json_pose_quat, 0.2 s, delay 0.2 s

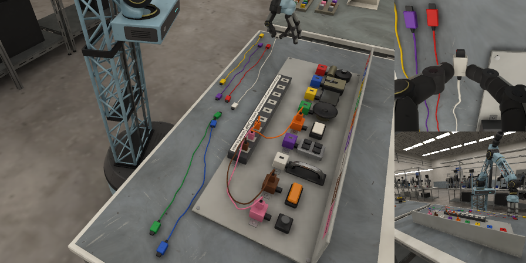R 664 230 115, 3 -1 -100, 95 -31 3, 15, tips 0 -21 175, 30 97 175, 0 17 177, -30 96 176. Base. Camera 528 -1200 773, -13 71 -69, 98 18 0
{"arm": {"position": [0.664, 0.230, 0.115], "rotation": [0.012, 0.810, 0.586, 0.007], "gripper": 0.015, "thumb": [0.000, -0.021, 0.175], "index": [0.030, 0.097, 0.175], "middle": [0.000, 0.017, 0.177], "ring": [-0.030, 0.096, 0.176]}, "base": [0.000, 0.000, 0.000]}

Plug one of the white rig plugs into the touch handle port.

{"arm": {"position": [0.651, 0.127, 0.140], "rotation": [0.027, 0.804, 0.591, 0.064], "gripper": 0.000, "thumb": [0.000, -0.011, 0.171], "index": [0.030, 0.095, 0.176], "middle": [0.000, 0.001, 0.171], "ring": [-0.030, 0.095, 0.176]}}
